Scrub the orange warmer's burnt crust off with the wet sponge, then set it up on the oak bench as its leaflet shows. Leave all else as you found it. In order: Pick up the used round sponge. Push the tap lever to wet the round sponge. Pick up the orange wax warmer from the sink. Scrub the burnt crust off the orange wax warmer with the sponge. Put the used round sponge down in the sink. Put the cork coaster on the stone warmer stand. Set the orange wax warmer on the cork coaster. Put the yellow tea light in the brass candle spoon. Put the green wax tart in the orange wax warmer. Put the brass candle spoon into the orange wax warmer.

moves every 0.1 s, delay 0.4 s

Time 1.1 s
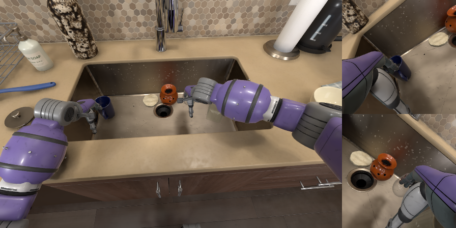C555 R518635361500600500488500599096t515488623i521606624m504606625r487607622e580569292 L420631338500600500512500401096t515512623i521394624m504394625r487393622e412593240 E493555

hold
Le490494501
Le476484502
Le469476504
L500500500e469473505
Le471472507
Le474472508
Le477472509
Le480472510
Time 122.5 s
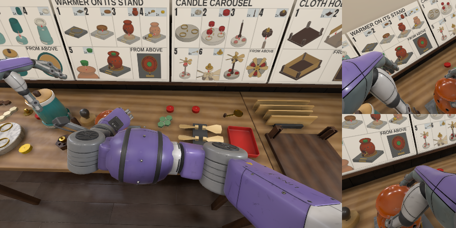C548 R445600333452573548564492577065t517503624i520578625m505588626r487589622e526580285 L411567335527595518478524405096t515512623i521396625m504394626r487393622e371531232 E500548

R500509501t499523499i501487498m500490499r500497500e499496502
R500505500t500508501i500496500m500497500r500499500
Rt500499500i500501500m500501500r500501500
Rt500499500i500501500r500501500
Rt500499500i500501500m500503500r500502500
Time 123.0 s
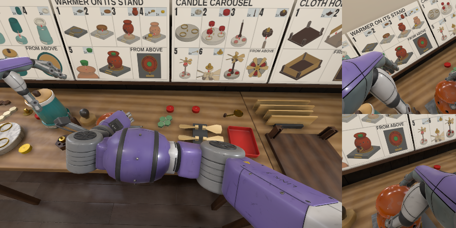C548 R445604334454575547567495574065t517503624i520578625m505588626r487589622e524579286 L411567335527595518478525406096t515512623i521396625m504394626r487393622e371531232 E500548

Rt500498500i500501500m500503500r500503500
Rt500495500i500506500m500506500r500506500
Rt500490500i501517500m500510500r500510500
Rt499486498i501525499m499515500r500510500
Rt499491498i501517499r500508500
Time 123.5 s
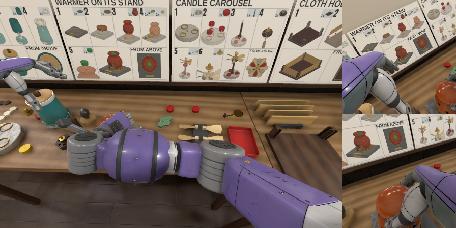C548 R445605334454575547567495574071t516500624i520582625m505590626r487591622e524579286 L411567335527595518478524405096t515512623i521396625m504394626r487393622e371531232 E500548

Rt499497499i500507499r500506500
Rt500501500i500501500r500504500
hold
hold
hold
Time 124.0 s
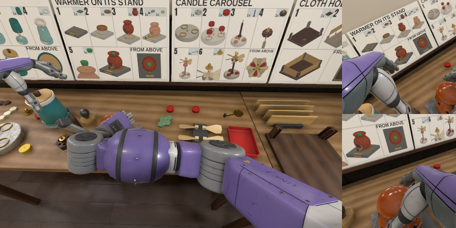C548 R445605334454575547567495574096t515486622i521606624m504606626r487604622e524579286 L411567335527595518478524405096t515512623i521396625m504394626r487393622e371531232 E500548

hold
hold
hold
R500498499
R502489497e502493507
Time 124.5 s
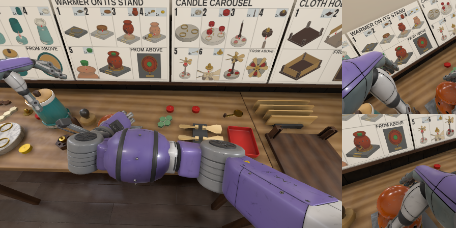C548 R445605334454575547567495574096t515488623i521606624m504606626r487607622e524579286 L411567335527595518478524405096t515512623i521396625m504394626r487393622e371531232 E500548

R504478494e503486513
R505471493e503482515
R506468492e504479517
R513464492500497499500e512476520
R521463492501493498500e523478520
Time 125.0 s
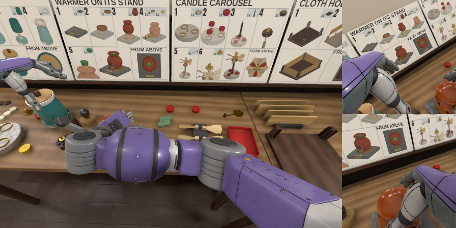C548 R446601333454575547567495574096t515488623i521606624m504606626r487607622e525578287 L411567335527595518478524405096t515512623i521396625m504394626r487393622e371531232 E500548

R530472496501488498500e540485516
R537484499501484497500e554491512
R539491502502482497500e561492507
R538492502502482497500e563490502
R538492501502482497500e564487496
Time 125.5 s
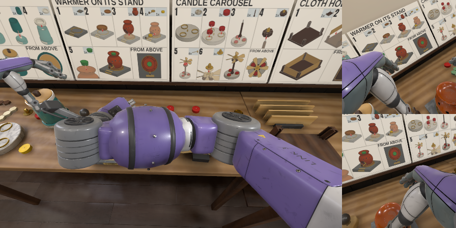C548 R455583328451575544560493580096t515488623i521606624m504606626r487607622e535566298 L411567335527595518478525406096t515512623i521396625m504394626r487393622e371531232 E500548

R539492501502481497500e566484491
R539492501502481497500e565483485
R538492502502482497500e562481480
R538492502502481497500e560477474
R537493502502481497500e556475470
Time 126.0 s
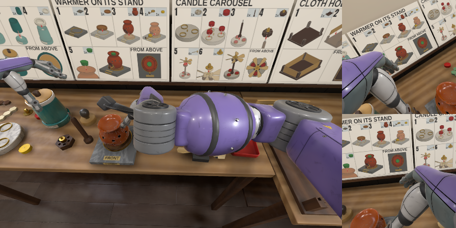C548 R475578328443577529530487595096t515488623i521606624m504606626r487607622e569560298 L411567335527595518478525406096t515512623i521396625m504394626r487393622e371531232 E500548

R538492502502481497500e551473467
R538492502502482497500e544472466
R535492502502483497500
R530493501501486498500
R518496501500492499500
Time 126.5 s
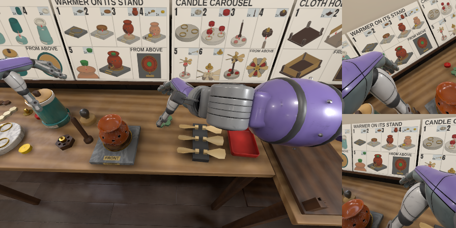C548 R492575328441579514499482598096t515488623i521606624m504606626r487607622e593551288 L411567335527595518478525406096t515512623i521396625m504394626r487393622e371531232 E500548

R506498501500497500500
hold
hold
hold
hold
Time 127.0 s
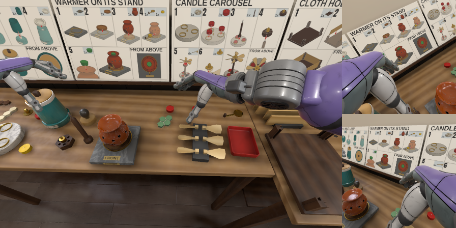C548 R507572328442581502475480595096t515488623i521606624m504606626r487607622e610539273 L411567335527595518478524405096t515512623i521396625m504394626r487393622e371531232 E500548

hold
hold
hold
hold
hold
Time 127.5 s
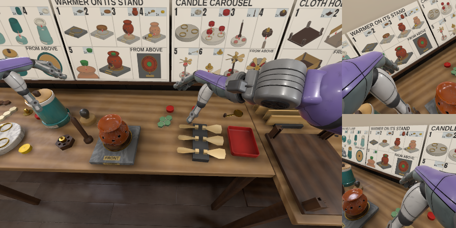C548 R507572328442581502475480595096t515488623i521606624m504606626r487607622e610539273 L411567335527595518478524405096t515512623i521396625m504394626r487393622e371531232 E500548

hold
hold
hold
hold
hold
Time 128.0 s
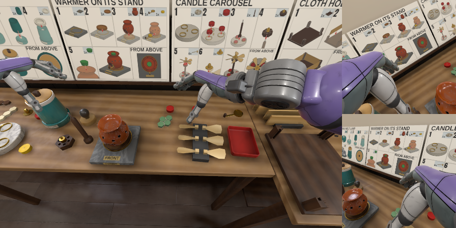C548 R507572328442581502475480595096t515488623i521606624m504606626r487607622e610539273 L411567335527595518478524405096t515512623i521396625m504394626r487393622e371531232 E500548

hold
hold
hold
hold
hold
